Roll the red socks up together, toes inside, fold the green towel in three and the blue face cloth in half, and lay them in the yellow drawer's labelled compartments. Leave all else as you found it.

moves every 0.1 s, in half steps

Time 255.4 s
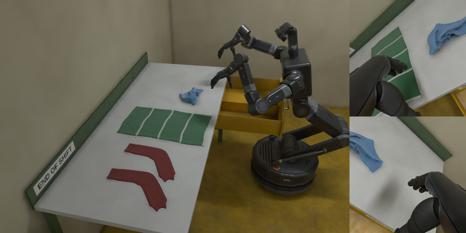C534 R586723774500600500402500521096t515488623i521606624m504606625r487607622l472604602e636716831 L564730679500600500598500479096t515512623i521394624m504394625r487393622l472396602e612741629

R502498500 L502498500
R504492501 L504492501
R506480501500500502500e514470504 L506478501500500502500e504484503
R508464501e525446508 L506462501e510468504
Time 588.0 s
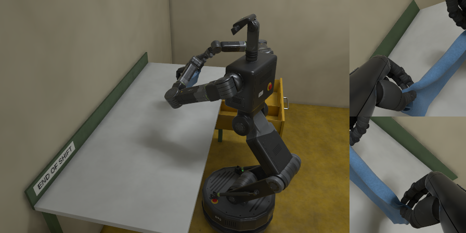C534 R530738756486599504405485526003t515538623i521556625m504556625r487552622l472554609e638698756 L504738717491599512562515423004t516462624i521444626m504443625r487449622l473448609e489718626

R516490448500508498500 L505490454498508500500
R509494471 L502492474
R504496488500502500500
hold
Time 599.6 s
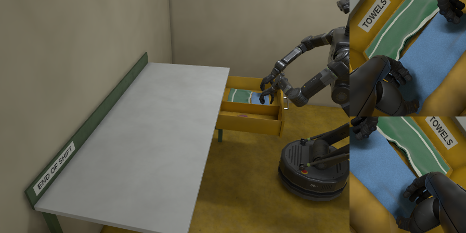C534 R675804793512599501401512495038t515520625i521573626m504574625r487574622l472576609e756724830 L663804748511599494583488446039t515480624i521426625m504426625r488426622l473424610e681745658

R498398500499500506500 L498400500503500505500t500502500e473474490
R494388501501500508500 L494388499505500507500e471468493
R492386501501500508500t500496500i500503500m500504500r500504500l500504500 L490386500505500507500t500505500i500496500m500496500r500496500l500496500
R488384500499500508500t500491500i500508500m500509500r500509500l500509500 L488384502505500507500t500510500i500491500m500491500r500491500l500494500
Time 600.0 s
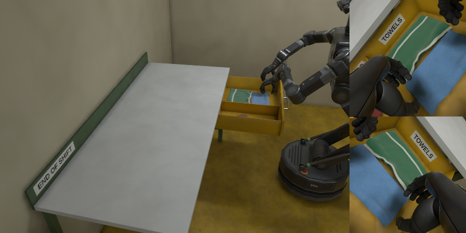C534 R673782793506600501400506495045t515517625i521577626m504577625r487577622l472580609e759715835 L662782748506600497584494446045t515483624i521423625m504423625r488423622l473420610e676739656

R488388502499500508500t500491500i500508500r500509500 L486388502503500507500t500509500i500491500r500491500l500494500
R488390502501500508500 L486390500503500507500l500494499e470460509
R490408500501500506500 L490408500503500507500m500498500e474462510
R492432501499500504500 L494434499503500505500
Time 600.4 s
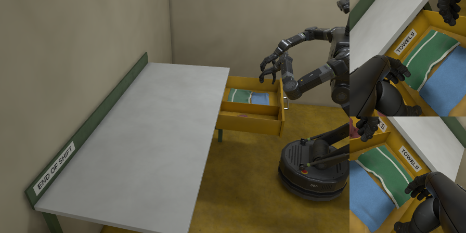C534 R671761794501600501400501495059t514510625i521584626m504584625r487585622l472587609e761707838 L659761749501600500584499446060t515491624i521416625m504416625r488415622l473414609e670731658

R496460499 L498460500l500499500
R498482498
hold
L500498498
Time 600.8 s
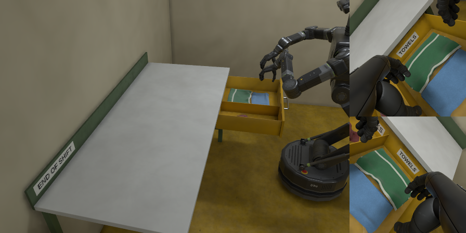C534 R670758794500600500400500495059t514510625i521584626m504584625r487585622l472587609e760706838 L658758749501600500584500446060t515491624i521416625m504416625r488415622l473413609e669729659

hold
hold
hold
hold
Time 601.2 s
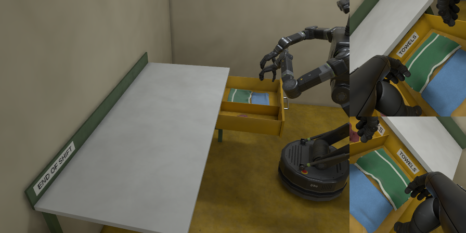C534 R670758794500600500400500495059t514510625i521584626m504584625r487585622l472587609e760706838 L658758749501600500584500446060t515491624i521416625m504416625r488415622l473413609e669729659

hold
hold
hold
hold
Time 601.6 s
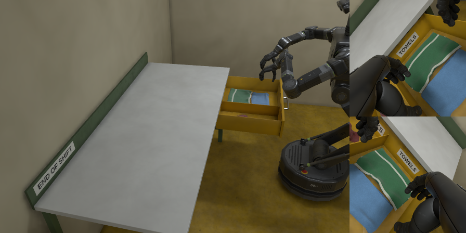C534 R670758794500600500400500495059t514510625i521584626m504584625r487585622l472587609e760706838 L658758749501600500584500446060t515491624i521416625m504416625r488415622l473413609e669729659

done
